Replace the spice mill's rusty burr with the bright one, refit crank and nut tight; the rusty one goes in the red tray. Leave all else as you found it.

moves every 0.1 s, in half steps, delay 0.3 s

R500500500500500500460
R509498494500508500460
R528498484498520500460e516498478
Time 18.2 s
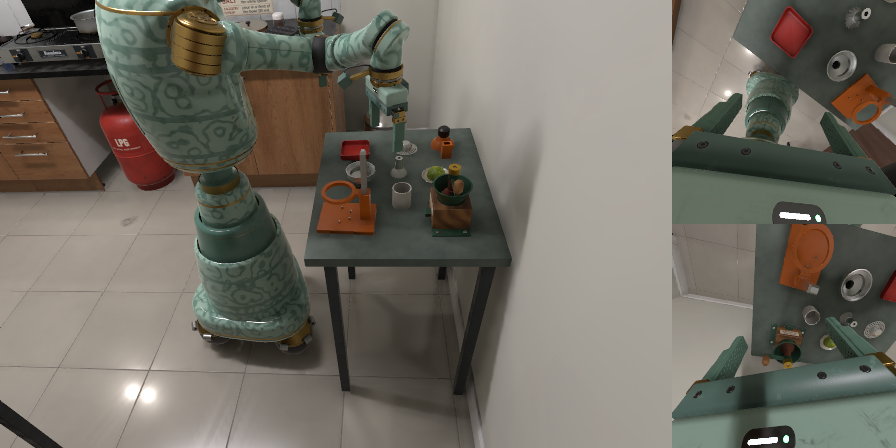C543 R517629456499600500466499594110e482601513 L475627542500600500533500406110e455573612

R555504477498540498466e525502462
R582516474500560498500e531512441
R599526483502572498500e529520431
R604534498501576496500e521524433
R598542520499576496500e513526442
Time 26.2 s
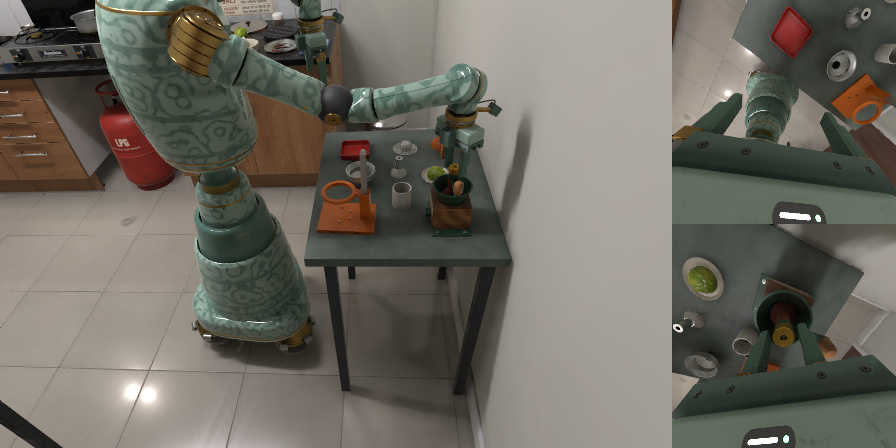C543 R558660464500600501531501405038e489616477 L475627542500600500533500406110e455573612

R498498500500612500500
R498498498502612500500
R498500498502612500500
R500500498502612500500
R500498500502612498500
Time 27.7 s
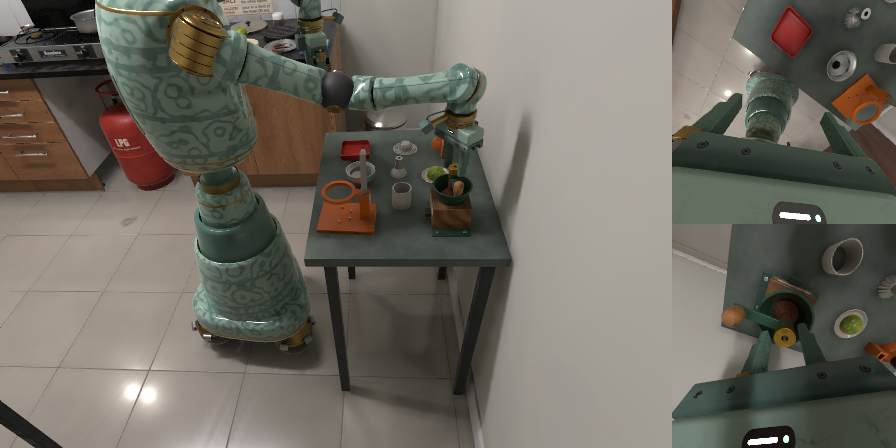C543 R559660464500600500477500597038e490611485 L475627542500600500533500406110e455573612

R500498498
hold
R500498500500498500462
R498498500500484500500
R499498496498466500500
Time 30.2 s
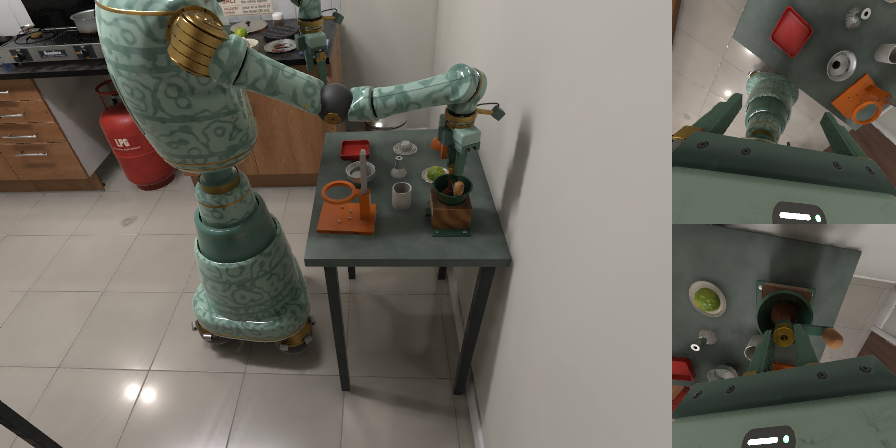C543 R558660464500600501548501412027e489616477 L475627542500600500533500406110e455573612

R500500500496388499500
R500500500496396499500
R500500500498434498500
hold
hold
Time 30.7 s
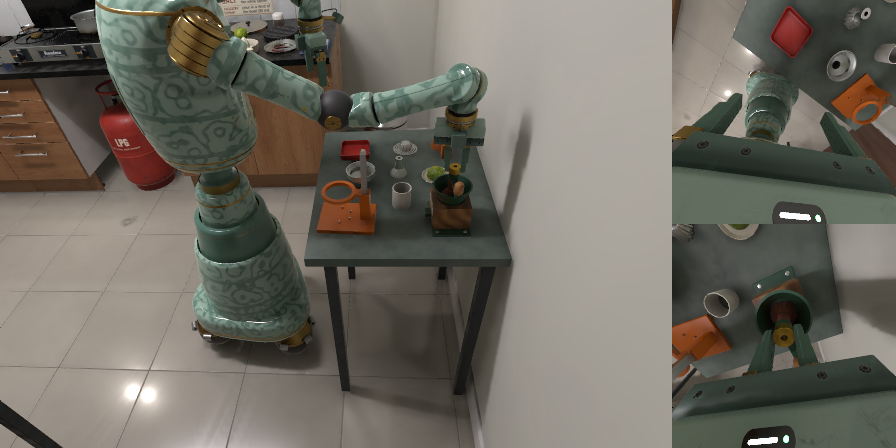C543 R558660464499600501600501496027e488617472 L475627542500600500533500406110e455573612

hold
R500500498500516498511
R500500498500536498500
R500500498500568498500
R498498500502596498500e499498515
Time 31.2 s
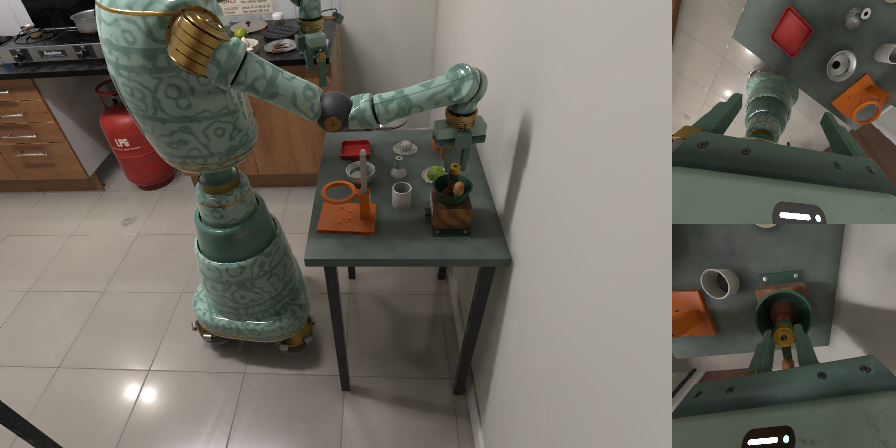C543 R558660464499600501600501498038e488618471 L475627542500600500533500406110e455573612

R498498500502610500500
R498500500502612500500 L498500500
R500500500502612500500
R500498500502612500500
R500498498502610500500
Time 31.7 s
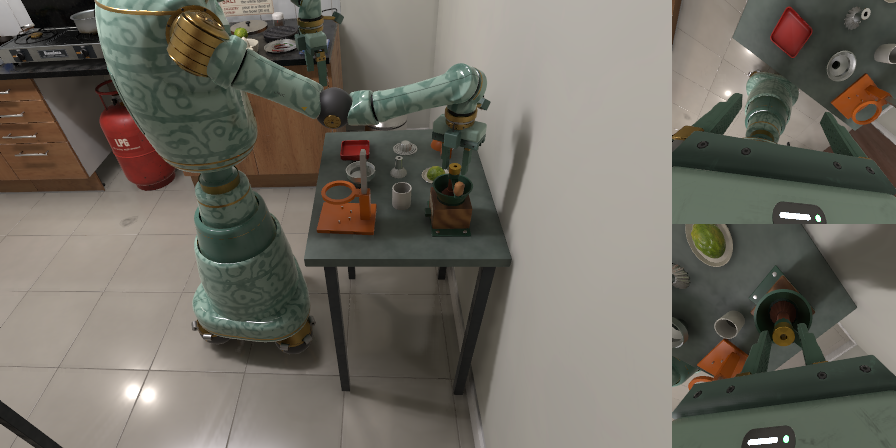C543 R558661464500600501567501426038e488617476 L475627542500600500533500406110e455573612

R498498498502612500500
R498498500500612500500e500498510
R500498500500612500500
R500500500502612500500
R498500500502612500500
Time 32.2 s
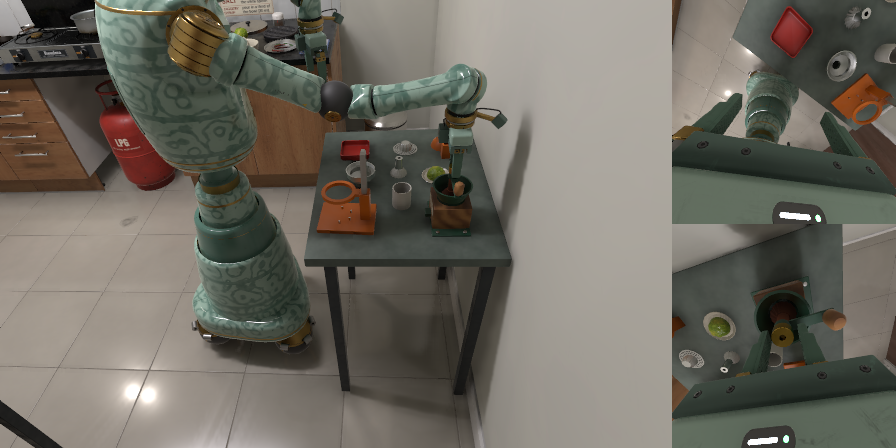C543 R558660464500600500470500405038e489615480 L475627542500600500533500406110e455573612

R498498498502610500500
R500498500502610500500
R500498500502612500500
R498500500502612500500
R498498498502612500500
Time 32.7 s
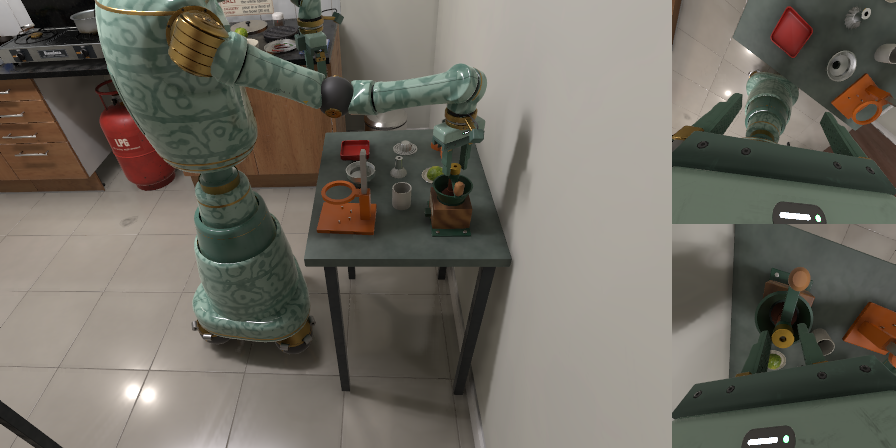C543 R558660464500600500401500488038e489613483 L475627542500600500533500406110e455573612

R498498500502612500500e500500502
R500498500502612500500
R500500498502612500500
R500500500502612500500
R498500500502602500500
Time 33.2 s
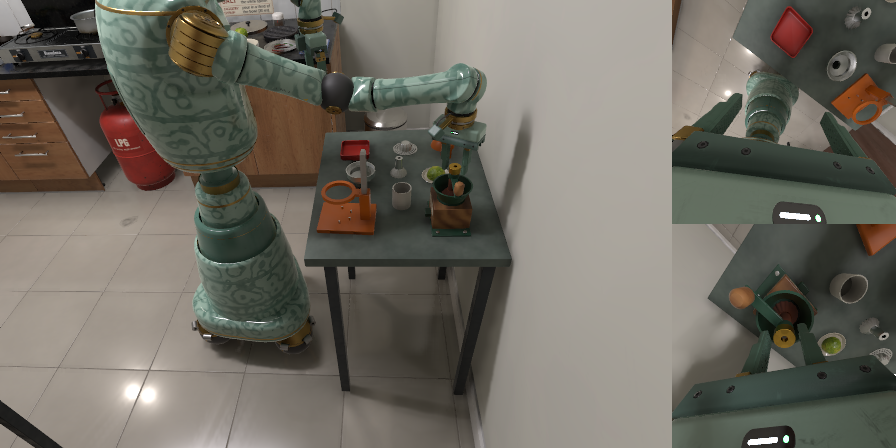C543 R558660464500600500432500574038e489612484 L475627542500600500533500406110e455573612

R498498500500564500500
R498498500500524500500
hold
hold
R500500498500484500462
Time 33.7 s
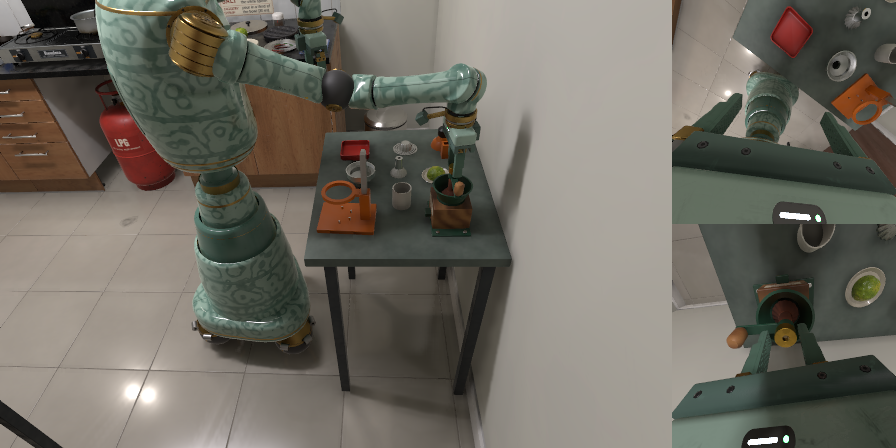C543 R558660464500600500497500600038e490611486 L475627542500600500533500406110e455573612

R500500498500464500500
R500498500498432500500
R499498496496404501500e498506492
R499498496496390501500
R500498498496388499500
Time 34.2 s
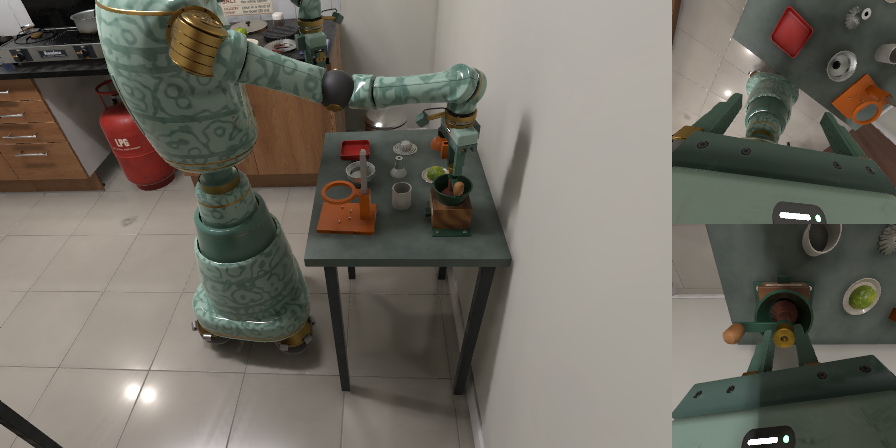C543 R558661464500600501469499595027e490611485 L475627542500600500533500406110e455573612

R500498498496388499500
R500498498496388499500
R500498498498388498500e496510491
R498498498498388498500
R498498498498388498500
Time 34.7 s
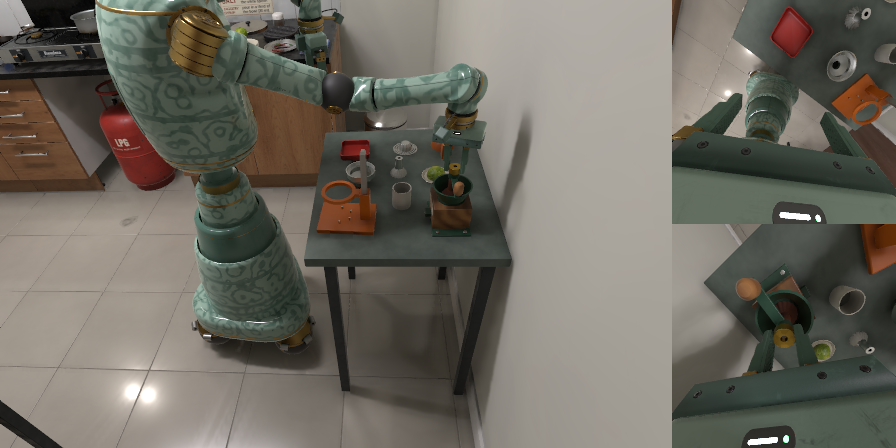C543 R558660464499600500403499522027e490612484 L475627542500600500533500406110e455573612

R498498498498388498500
R498498498498388498500
R498498498496388499500
R498498498496388501500e497510484
R498498498496388501500
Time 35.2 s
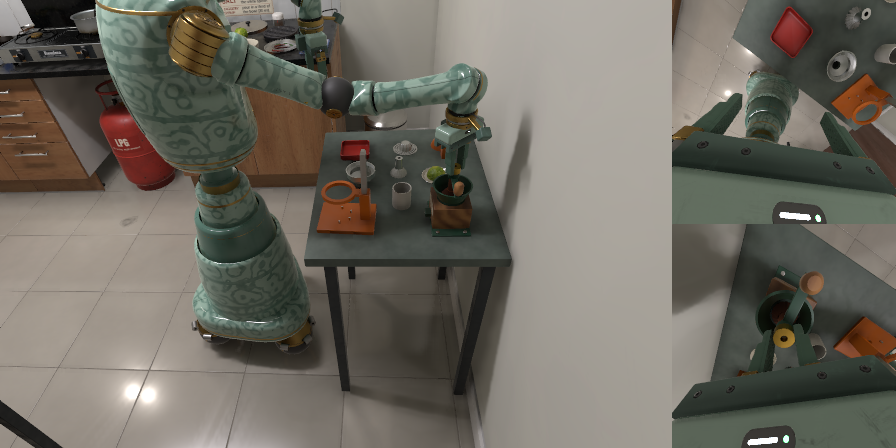C543 R559660464500600501432500427027e489614481 L475627542500600500533500406110e455573612

R498498498496388501500
R498498498496388501500
R498500498496388501500
R498500498496388499500
R498500498496388499500e494510479
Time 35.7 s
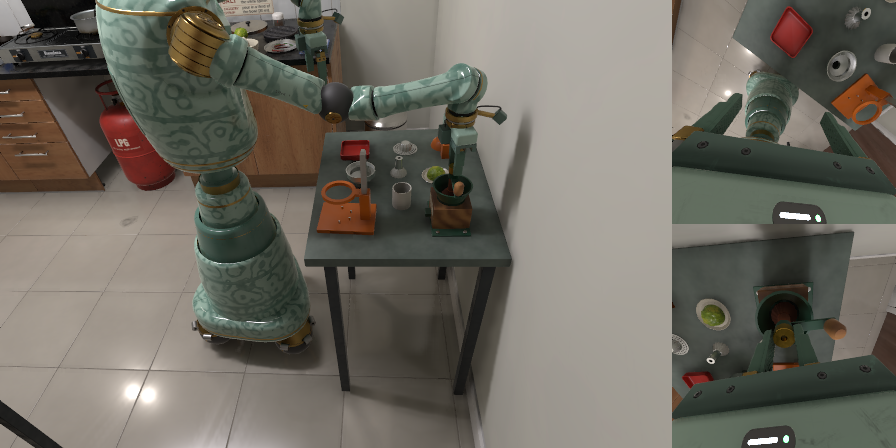C543 R559660464500600501529501404027e489616478 L475627542500600500533500406110e455573612

R498500498496388499500
R498500498496388499500
R500500498496396499500
R500500498498436498500
R500500498498476498500
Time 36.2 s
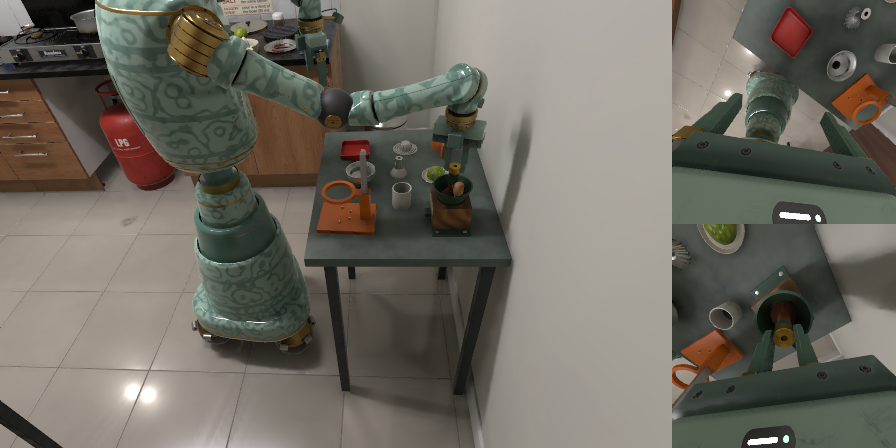C543 R558660464499600501597501477027e488617473 L475627542500600500533500406110e455573612

hold
hold
R500500498500516498511
R500500498500538498500
R500500498502570498500
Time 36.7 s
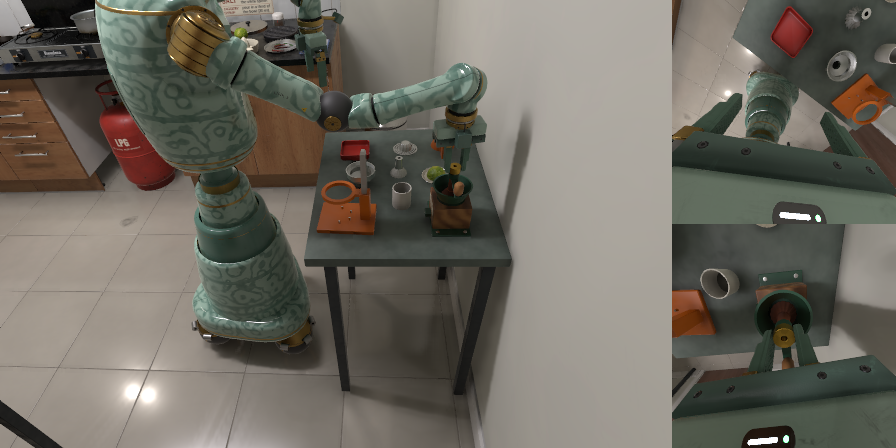C543 R558660464499600500600501506027e488617471 L475627542500600500533500406110e455573612

R500498500502596498500
R498498500502608500500
R498498500502612500500
R500498500502612500500
R500498500502612500500e502496512
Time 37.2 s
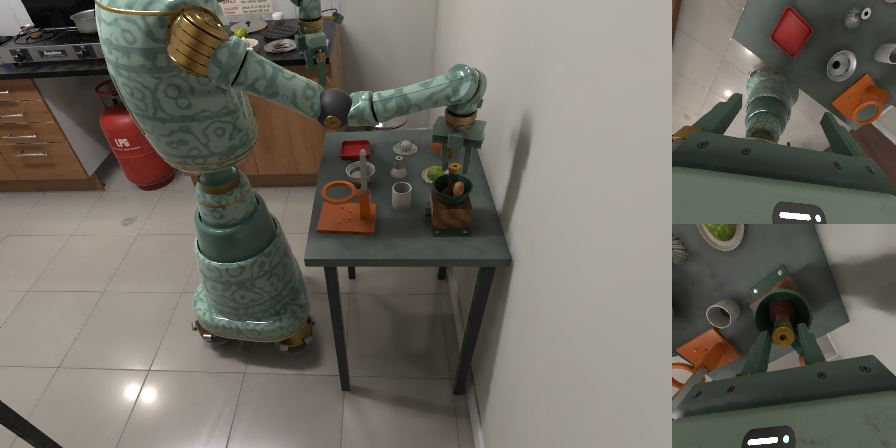C543 R558661464500600500581500442038e488617475 L475627542500600500533500406110e455573612

R498500500502612500500
R498500500502612500500
R498498500502612500500
R500498498502612500500
R500498498502610500500
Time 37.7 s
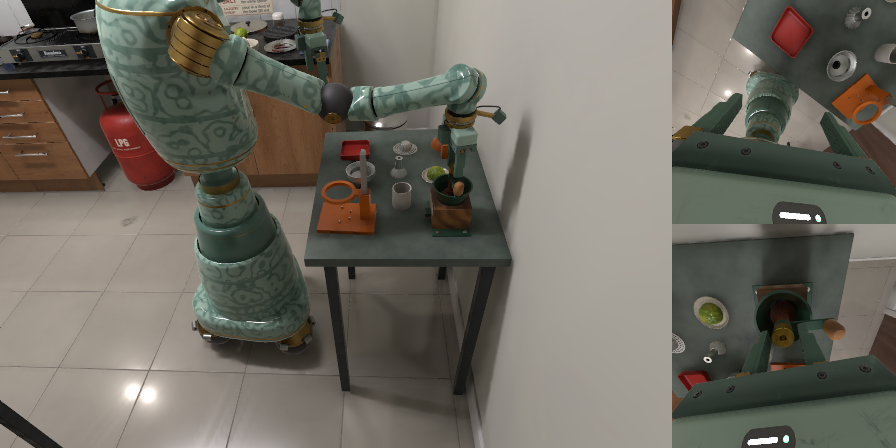C543 R558661464500600501490501401038e489616479 L475627542500600500533500406110e455573612

R498500500502610500500
R498498500500612500500
R500498500502612500500
R500498500502612500500e500496500
R498500498502610500500
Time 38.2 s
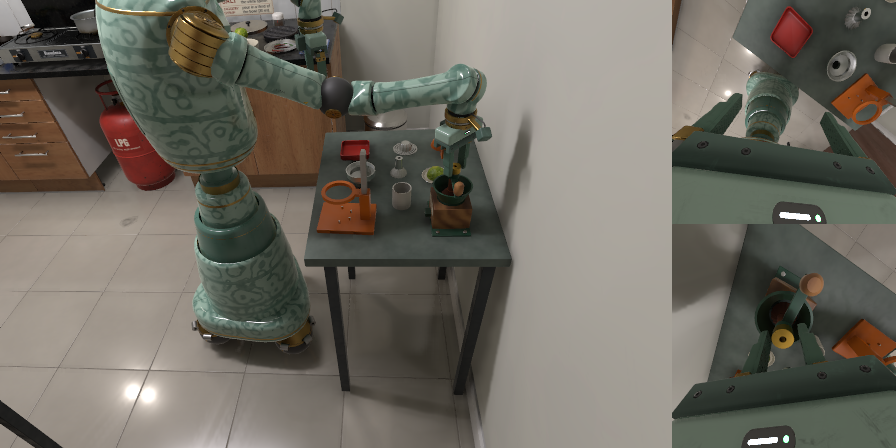C543 R558660464500600500409500459038e489614483 L475627542500600500533500406110e455573612

R498500498502612500500
R500500500502612500500
R500498500502612500500
R498498500502612500500
R498498500502612500500
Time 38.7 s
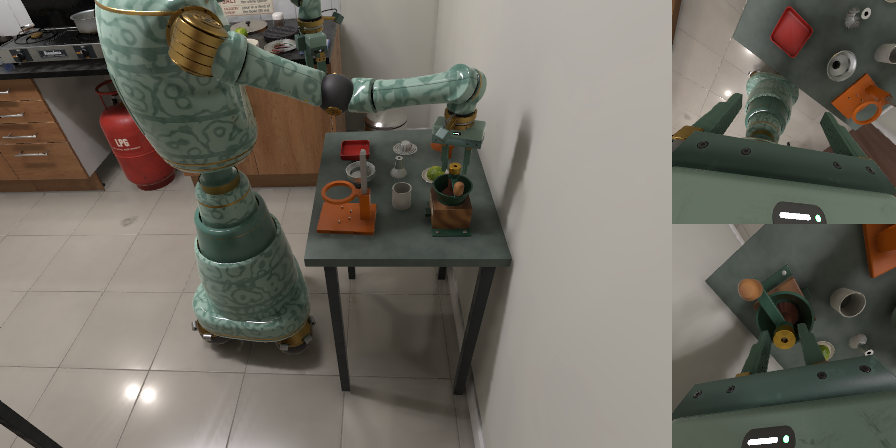C543 R558661464500600500418500558038e489612484 L475627542500600500533500406110e455573612

R500500500502604500500
R500500500502564500500
R498498500500522500500
hold
R500498500500500500500
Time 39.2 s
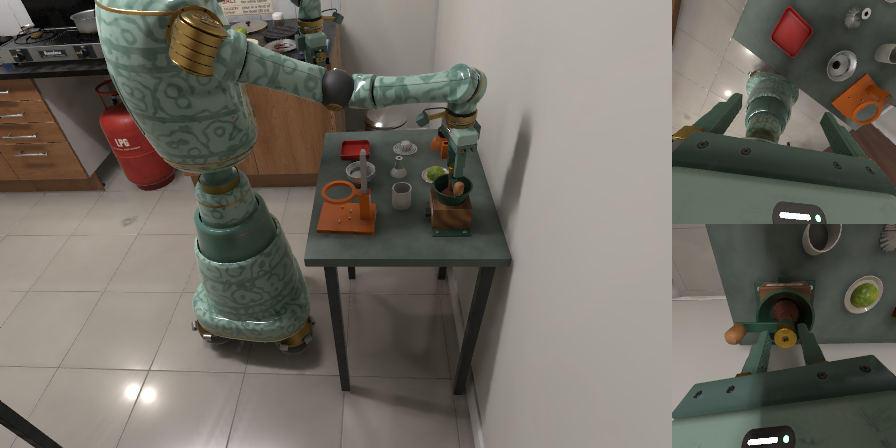C543 R558661464500600500495500600038e490611486 L475627542500600500533500406110e455573612

hold
R500500498
hold
hold
R498498500500484500462
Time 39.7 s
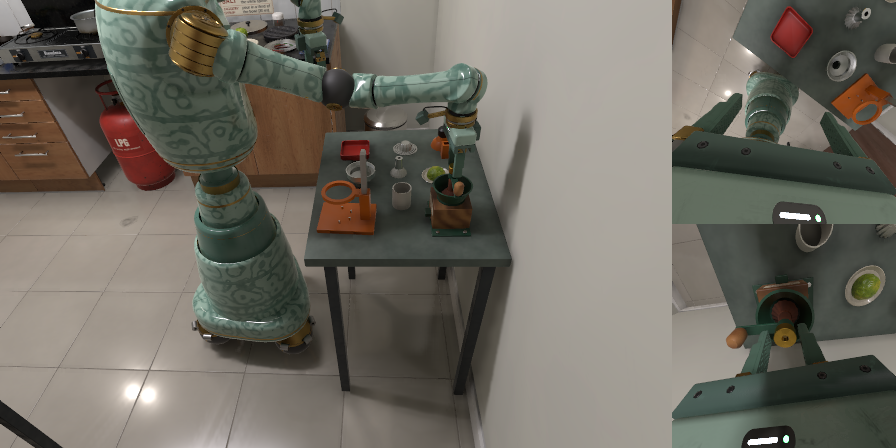C543 R558661464500600500496500600038e490611486 L475627542500600500533500406110e455573612

R498498500500464500500
R500498500498432500500e497508494
R499498496498404498500
R499498496498392498500
R500498498496388499500
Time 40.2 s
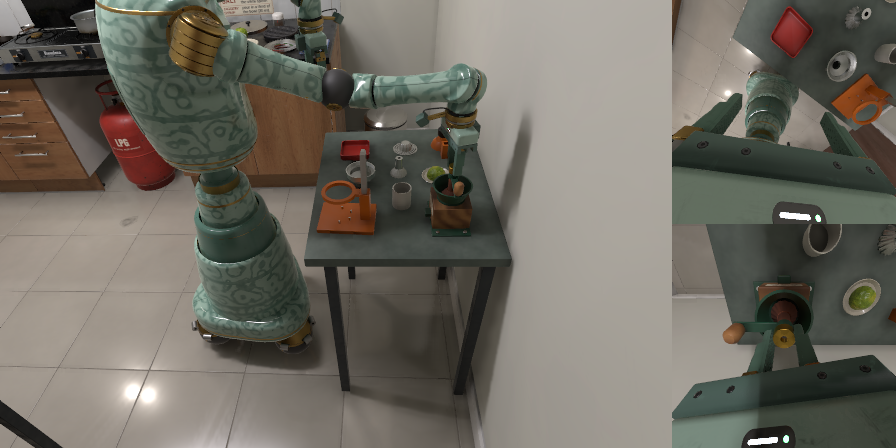C543 R558661464499600501469499595027e490612485 L475627542500600500533500406110e455573612

R500498498496388499500
R500498498496388499500
R500498498496388499500e496508491
R498498498496388499500
R498498498498388498500
